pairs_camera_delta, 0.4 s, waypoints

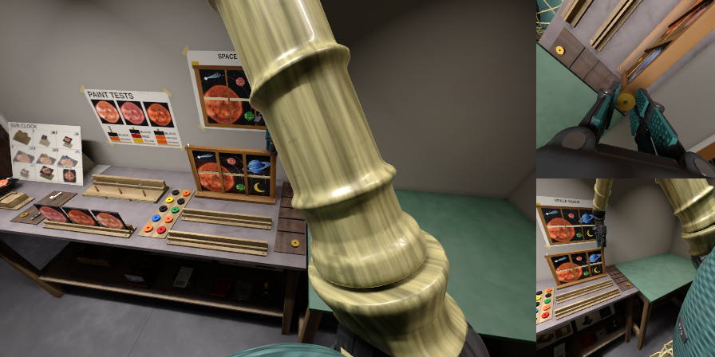R 24 -125 822, -1 79 61, -35 -57 74, 27. Base. Head -38 37. Camera 662, 0 -80 -60

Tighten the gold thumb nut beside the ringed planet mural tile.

position x=+0 y=+2 z=-2 rotation rx=-0.6 ry=+17.3 rz=+12.5 grip=-6 | base forward=+1 left=+0 turn_left=+0.0
